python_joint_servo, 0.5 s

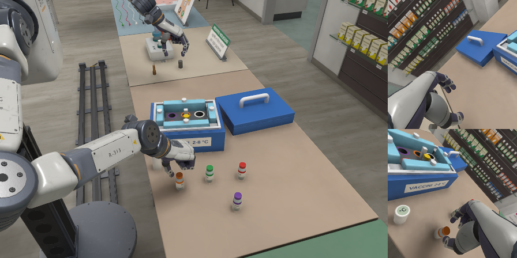R joints 1 74 -37 124 31 -40 40, 406 -299 82, 0 0 -100, 94 33 0, 19, tips 16 23 124, 16 71 125, 6 44 74, -10 41 66, -21 39 60. L joints 97 61 -119 119 45 -48 69, 520 233 193, 0 0 -100, -98 19 0, 52, tips 15 -13 125, 24 -80 125, 6 -80 125, -10 -40 66, -21 -39 59. Torso joints 855. Base. Camera 295 -889 728, 20 75 -64, 96 -27 -1
right.servo_j([0.014, 1.283, -0.642, 2.156, 0.535, -0.701, 0.698])
right.gripper.move(0.019)
right.move_thumb(0.016, 0.023, 0.124)
right.move_index(0.016, 0.071, 0.125)
right.move_middle(0.006, 0.044, 0.074)
right.move_ring(-0.010, 0.041, 0.066)
right.move_little(-0.021, 0.039, 0.060)
left.servo_j([1.699, 1.057, -2.080, 2.082, 0.781, -0.846, 1.202])
left.gripper.move(0.052)
left.move_thumb(0.015, -0.013, 0.125)
left.move_index(0.024, -0.080, 0.125)
left.move_middle(0.006, -0.080, 0.125)
left.move_ring(-0.010, -0.040, 0.066)
left.move_little(-0.021, -0.039, 0.059)
torso.move(0.855)
base.move(0.000, 0.000, 0.000)

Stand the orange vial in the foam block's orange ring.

right.servo_j([0.005, 1.238, -0.659, 2.104, 0.507, -0.680, 0.682])
right.gripper.move(0.008)
right.move_thumb(0.015, 0.031, 0.124)
right.move_index(0.015, 0.063, 0.125)
right.move_middle(0.007, 0.044, 0.074)
left.move_middle(0.007, -0.081, 0.125)
left.move_ring(-0.010, -0.040, 0.065)
left.move_little(-0.021, -0.040, 0.059)
